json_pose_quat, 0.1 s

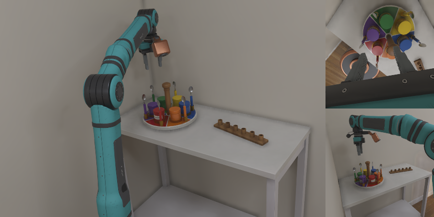R 657 -219 1132, -1 0 -100, 32 -95 0, 56. Base. Camera -1040 -204 1690, 91 -2 -42, -7 -99 -11
{"arm": {"position": [0.657, -0.219, 1.132], "rotation": [0.002, 0.987, 0.160, -0.004], "gripper": 0.056}, "base": [0.000, 0.000, 0.000]}

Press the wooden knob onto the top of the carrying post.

{"arm": {"position": [0.671, -0.195, 1.144], "rotation": [0.001, 0.987, 0.160, -0.001], "gripper": 0.070}}
